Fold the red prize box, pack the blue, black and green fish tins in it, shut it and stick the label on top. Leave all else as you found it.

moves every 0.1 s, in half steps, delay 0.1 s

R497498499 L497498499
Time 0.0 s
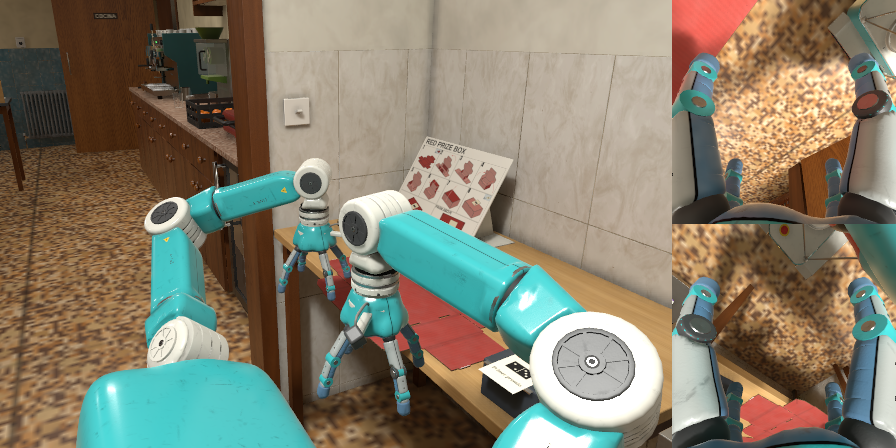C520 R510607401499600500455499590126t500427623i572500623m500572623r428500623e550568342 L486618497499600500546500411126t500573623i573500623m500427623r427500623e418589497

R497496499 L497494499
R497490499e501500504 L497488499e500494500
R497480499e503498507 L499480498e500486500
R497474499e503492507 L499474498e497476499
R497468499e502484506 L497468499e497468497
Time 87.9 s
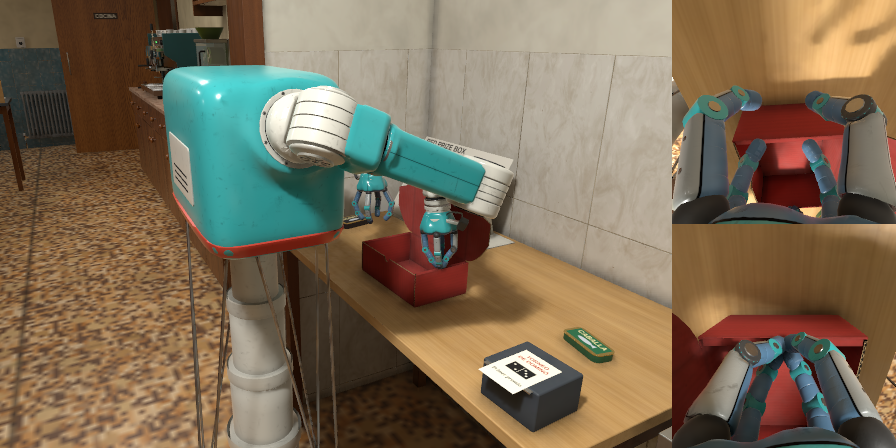C520 R558629539508599486405512529000t500494624i508500624m500507624r492500624e559563475 L524621604507600494535503594054t500533623i534500623m500466623r466500623e456565641

Rt500521485i469500478m500471478r530500477
Rt500530475i460500461m500462461r540500460
Rt500530474i459500460m500462460r540500459
Rt500529475r539500460
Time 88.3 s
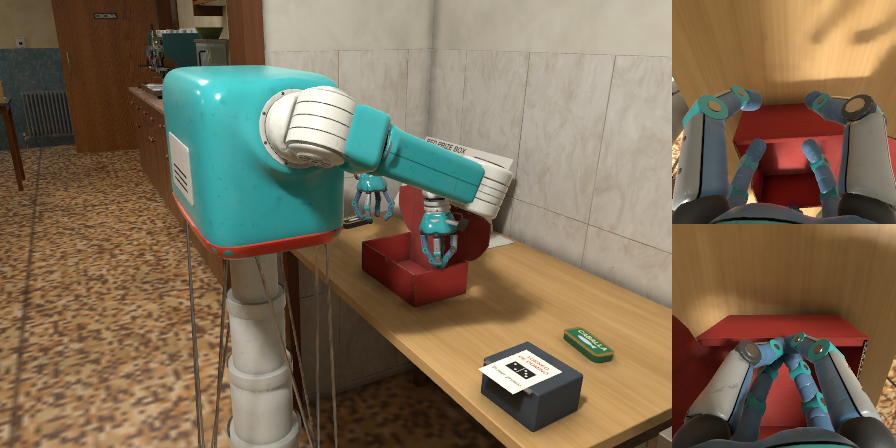C520 R558629539508599486405512529000t500496623i506500623m500505623r494500623e559563475 L524621604507600494535503594054t500533623i534500623m500466623r466500623e456565641

R500518500t500528476i461500462m500463462r538500461
R500508500t500516486i473500477m500475477r527500476
R501494498t500492498i501500495m500502495r499500494
R501478498t500477500i525500500m500526500r475500499
R502464496504500502500t500473501i527500501m500528501r473500501
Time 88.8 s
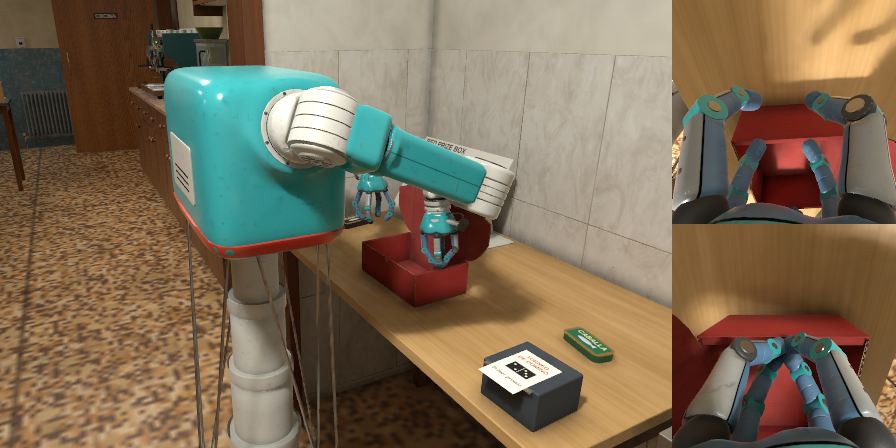C520 R559627539508599486405511529018t500483622i515500621m500515621r485500621e560563475 L524621604507600494535503594054t500533623i534500623m500466623r466500623e456565641

R519462480515500510500t500477502
R535468459529500514500m500513501
R534480430530500511500
R519490416526498506500
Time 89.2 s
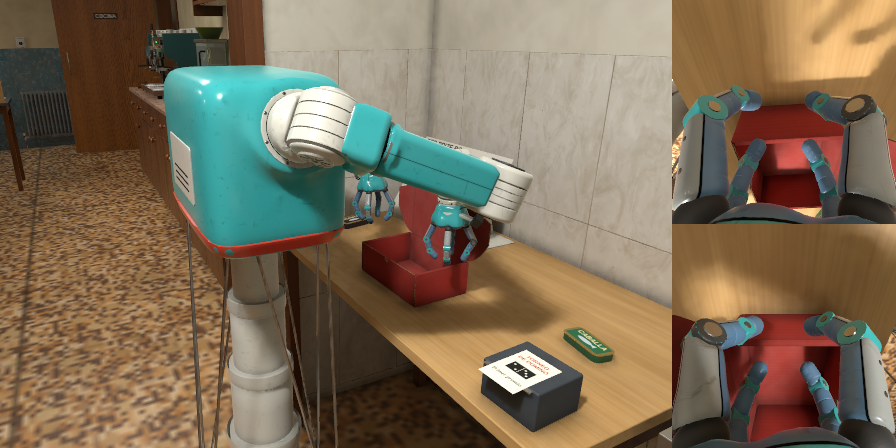C520 R564622531501600503405500530053t500466623i533500623m500533623r467500623e565562457 L524621604507600494535503594054t500533623i534500623m500466623r466500623e456565641

R504496442514498503500
hold
hold
hold
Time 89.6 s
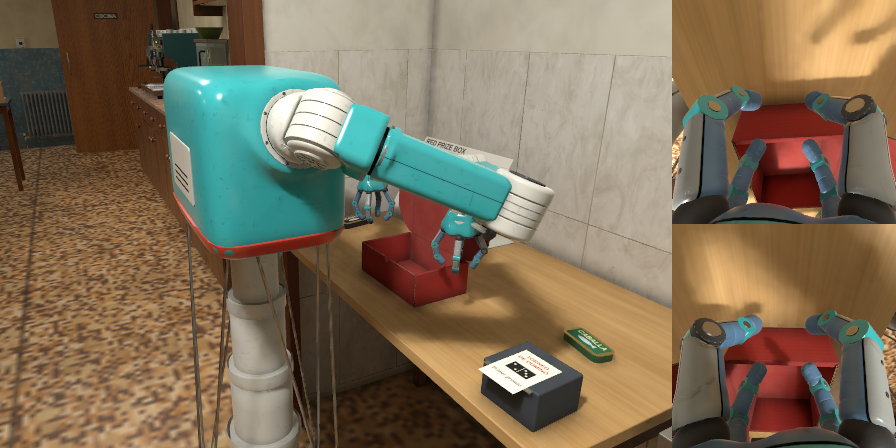C520 R565622524499600509404497529054t500466623i533500623m500533623r467500623e565562447 L524621604507600494535503594054t500533623i534500623m500466623r466500623e456565641

hold
R494498495 L493498496 B503500500
R487498494 L487498494 B506500500
R486500493 L484498492 B508500500
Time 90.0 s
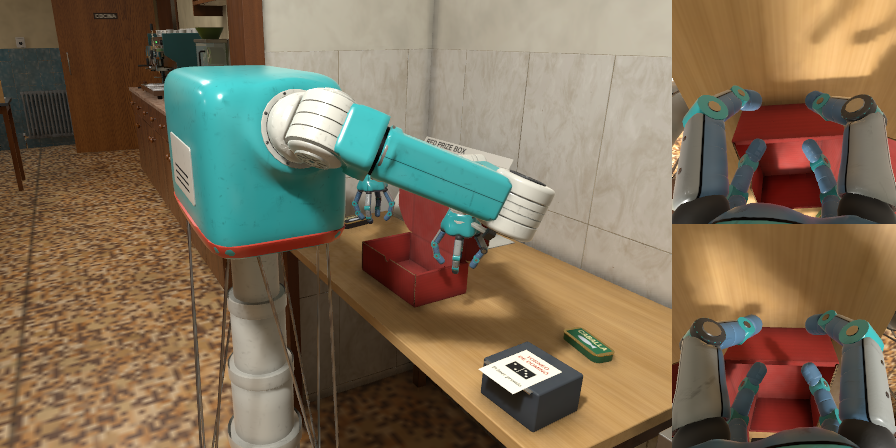C520 R565622524499600509404497529054t500466623i533500623m500533623r467500623e566563447 L524621604507600494535503594054t500533623i534500623m500466623r466500623e456565642

R482498491 L482498491 B510500500
R480496490 L482498491 B510500500
R487498494 L487498494 B507500500
hold
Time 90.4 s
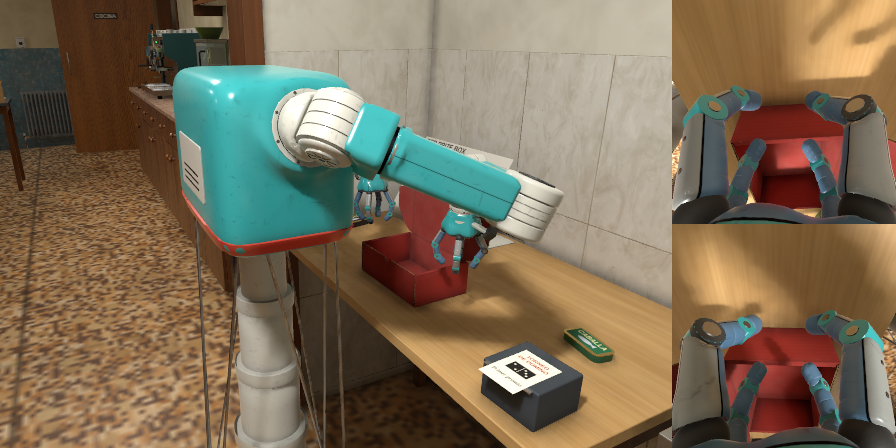C520 R565622524499600509404497529054t500466623i533500623m500533623r467500623e569563447 L524621604507600494535503594054t500533623i534500623m500466623r466500623e457565644

hold
R502496492i501500500m500501500r499500500 L493496505t500501500
R525498454500502500500t500491500i509500500m500509500r490500500 L471500537501494503500t500509500i509500500m500491500r492500500
R550500411498506499500t500483500i518500500m500518500r482500500 L446504569503488504500t500518500i517500500m500483500r483500500
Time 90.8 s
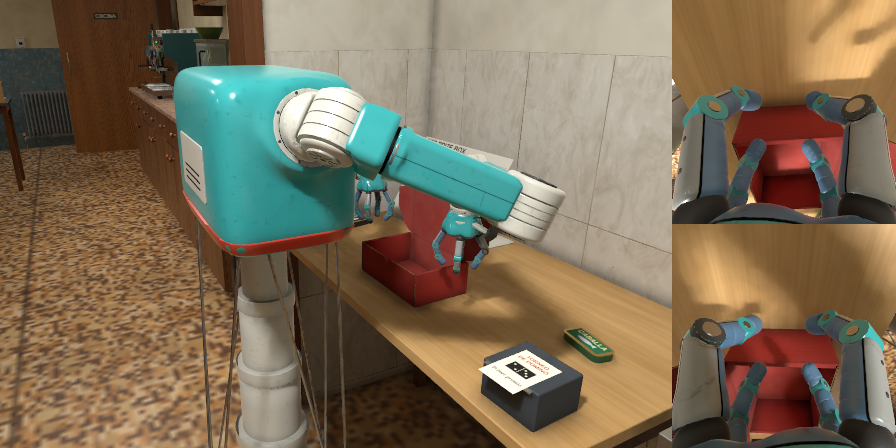C520 R569622517500600508405497531062t500462623i537500623m500537623r463500624e570562443 L520622610506600494532503595062t500538624i537500623m500463623r463500623e455564645

R561500390497506501500t500476500i525500500m500525500r475500500 L432504585505486504500t500524500i524500500m500476500r476500500
R562498388497506501500t500479500i522500500m500522500r479500500 L429504585505486504500t500527500i527500500m500472500r472500500
R564500389497506501500r486500499 L428510587502486505500t500518500i521500500r479500500
R564500393498506499500 L430516584502488505500t500511499m500487499
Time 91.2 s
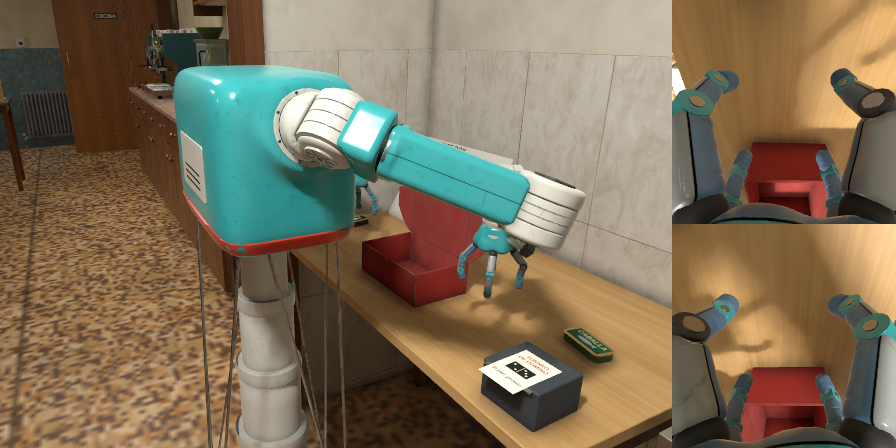C520 R583622493499600507406497535108t500439624i561500624m500561624r440500624e567556423 L505624629503600497522502598119t500567624i566500624m500434624r433500624e437557651

R568500402498506499500 L427524580503490504500i505500499
R574502423497506501500 L427530576504490502500
R589506477496508500500 L426532577503490504500
R607508532496508498500 L431532573503490504500
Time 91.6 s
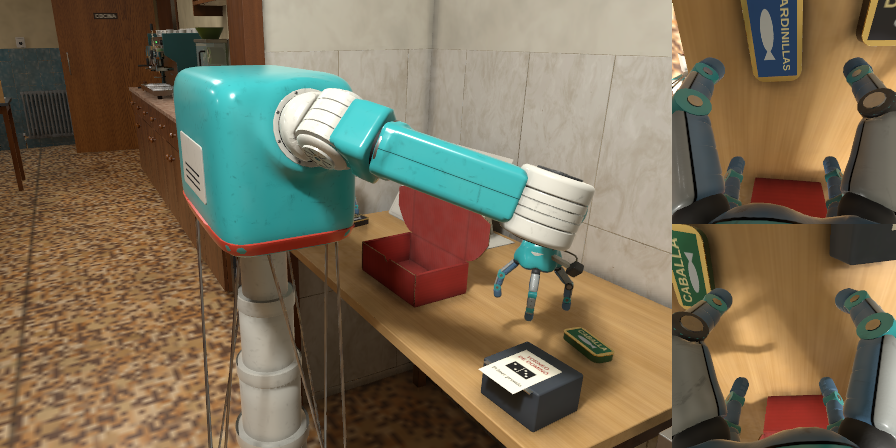C520 R597623481499600505408498540110t500438623i562500624m500562623r438500623e565553416 L491629643501600499515501599124t500569623i569500623m500431623r431500623e423550651

R610510561496508498500 L457520546
R606514556496508500500
R590530515496512500500
R570546472495514497500
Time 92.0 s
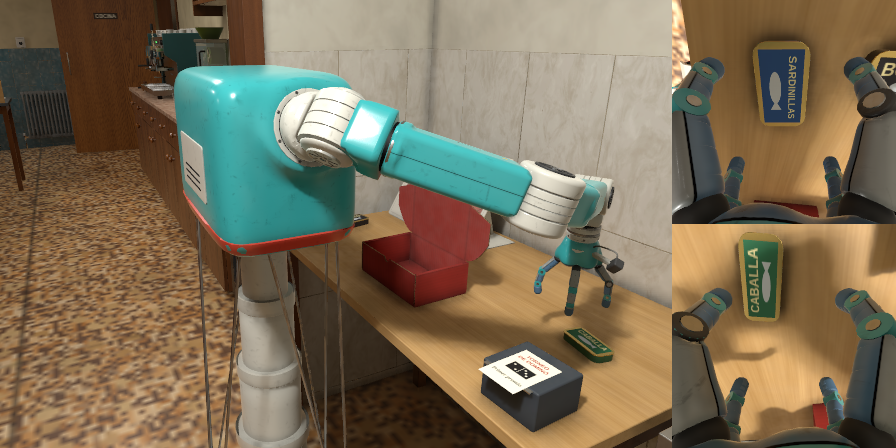C520 R619628489499600502411498546111t500438623i562500624m500562623r438500623e571557437 L486632650500600500513500599125t500569623i569500623m500431623r431500623e420548651

R541536467495510497500
R513512486 L498496499
R500498500499502497500
hold
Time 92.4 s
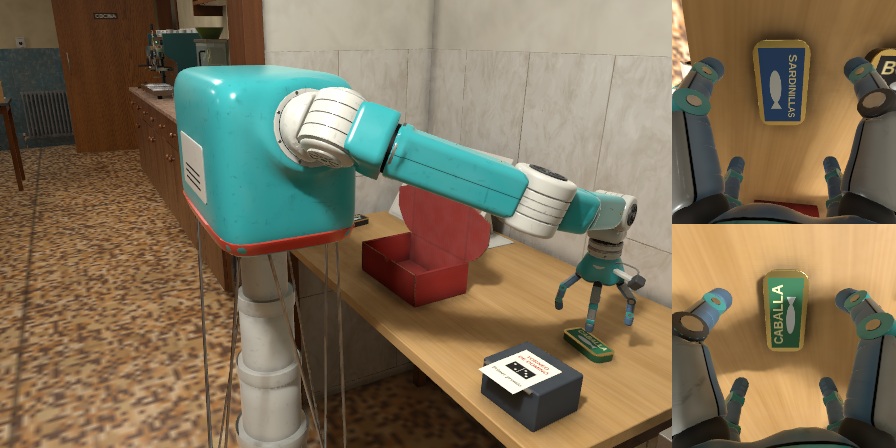C520 R625633485500600500413500550111t500438623i562500624m500562623r438500623e571559441 L486632649500600500513500599125t500569623i569500623m500431623r431500623e420548651

R498498499
R499502497t500504500i498500500m500497500r504500500 L498502499t500496500i496500500m500503500r503500500
R497526496t500506500i496500500m500496500r505500500 L496526500t500494500i495500500m500505500r504500500
R494554495500502500500m500496500r505500500 L490556502i495500500m500505500
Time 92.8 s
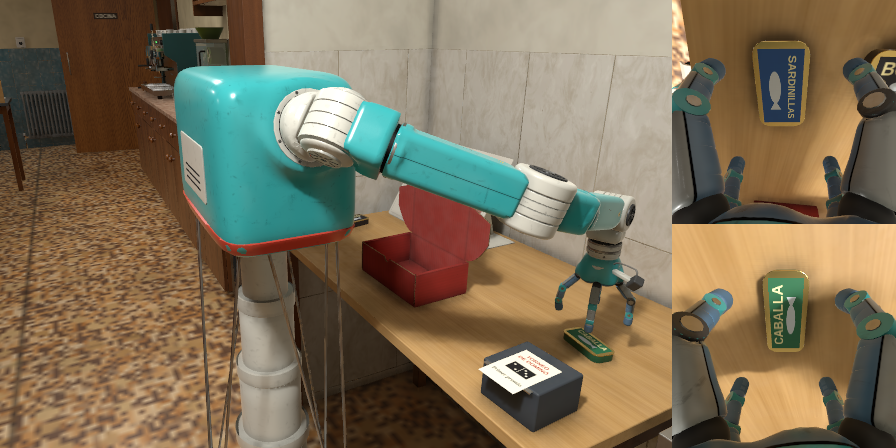C520 R624637484500600500413500550104t500442623i560500624m500559623r441500623e570560441 L485636650500600500513500599116t500564623i565500623m500435623r434500624e420549651

R495572496i496500500m500496500r505500500 L492572503500498500500t500497500i495500500m500505500r504500500
R497572496i496500500m500496500r506500500 L496574500t500498500i495500500m500505500r504500500
R498544499t500501500i496500500m500495500 L498546499t500498500i495500500m500505500
R498516499t500502500i496500500m500495500r506500500 L498516499t500498500i495500500m500505500r503500499
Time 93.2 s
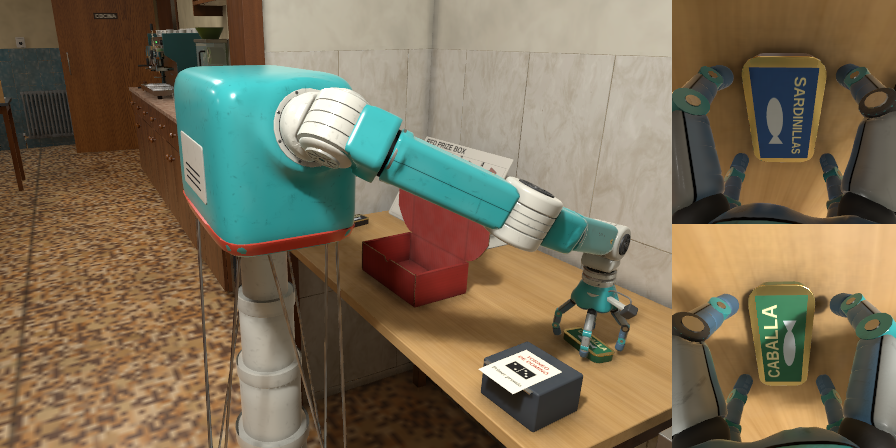C520 R624649484500600500414500551097t500444623i555500623m500555623r447500623e568567447 L485649650500600500513500599108t500561623i559500623m500440623r438500624e422558649

Rt500503500i496500500m500495500r506500500 Lt500497500i495500500m500505500r503500499
Rt500503500i496500500m500495500r505500500 Lt500497500i495500500m500505500r504500500
Rt500503500i496500500m500495500r505500500 Lt500497500i495500500m500505500r505500500
Rt500503500i496500500m500495500r505500500 Lt500497500i495500500m500505500r505500500
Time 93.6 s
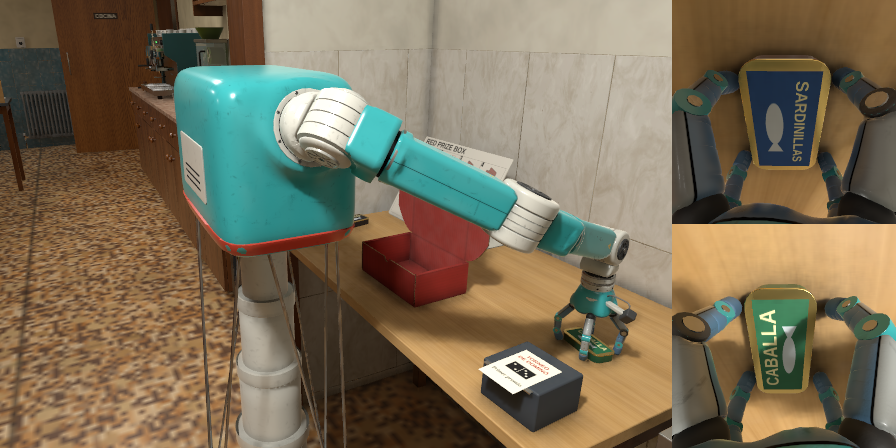C520 R624649484500600500414500551089t500447623i552500623m500550623r452500623e568567447 L485649650500600500513500599100t500558623i554500623m500445623r442500623e422559649

Rt500504500i496500500m500495500r505500500 Lt500496500i495500500m500505500r505500500
Rt500504500i496500500m500495500r505500500 Lt500496500i495500500m500505500r505500500
Rt500504500i495500500m500495500r505500500 Lt500496500i495500500m500505500r505500500
Rt500504500m500495500r505500500 Lt500496500i495500500m500505500r505500500
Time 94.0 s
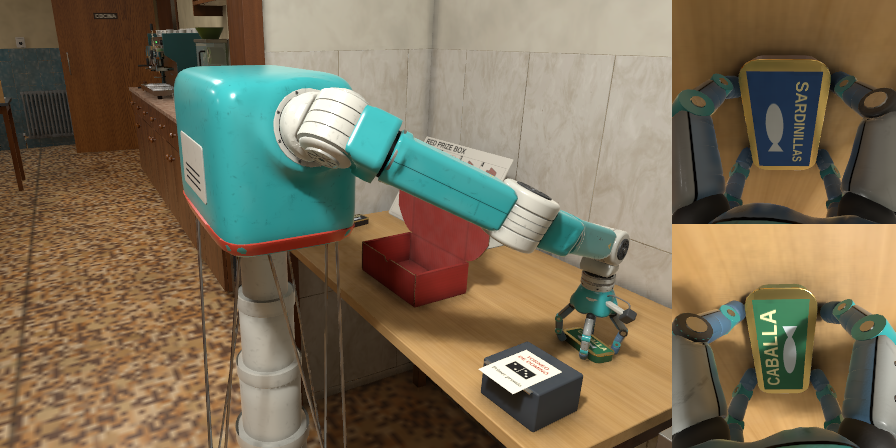C520 R624649484500600500414501551079t500451623i547500623m500544623r457500623e568567447 L485649650500600500513500599090t500554623i549500623m500451623r448500623e422559649

Rt500504500i495500500m500495500r505500500 Lt500496500i495500500m500505500r505500500
Rt500504500i495500500m500499500r499500500 Lt500496500i495500500m500505500r505500500
Rt500505500i495500500m500501500r499500500 Lt500498500m500504500r504500500
R500492500t500505500i495500500 L500492500t500491500i486500499m500514499r514500499
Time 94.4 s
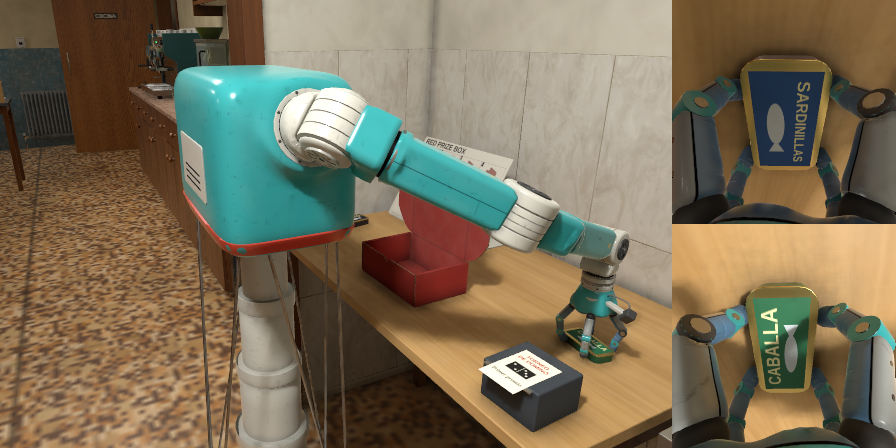C520 R624649484500600500414501551073t500456623i542500623m500543623r458500623e568567447 L485649650500600500513500599085t500551623i547500623m500453623r450500623e422558649

R497458505502506501500t500500499i495500500 L502460496500496500500t500484499i476500496m500524496r525500497
R493418510502516501500t500503499i495500499m500493499r506500499e515458461 L507424490500488500500t500481498i472500494m500528494r528500495
R487414522500534500500t500510498i485500497m500483497r516500497 L519420474500468500500
R478432536500554500500t500518497i476500493m500475494r525500494 L529438459500450500500
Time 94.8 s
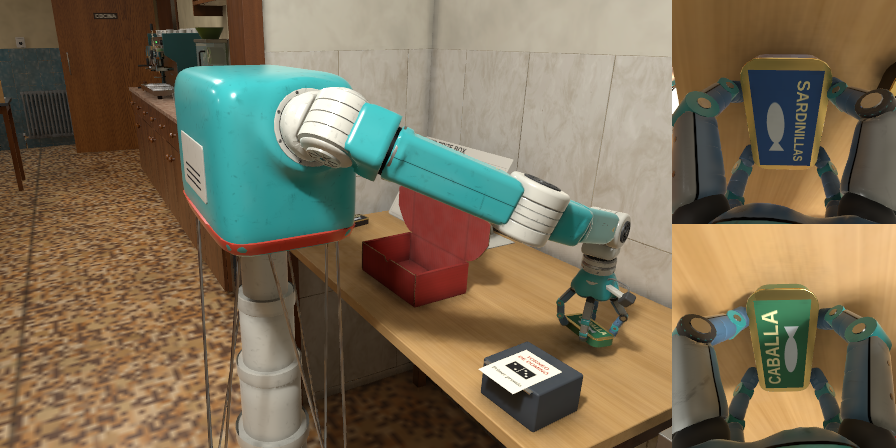C520 R623637486501600500421500561070t500458623i540500623m500541623r460500623e570561442 L487637647500600500501500600080t500549623i544500623m500455623r453500623e421553650

R460452527499560502500t500519496i474500492m500475493r526500493 L537452451500440500500
R442462500499558502500t500517496 L540456451500438500500
R417474470500552500500 L543458443500438500500
R399480452502548501500 L549462433500438500500
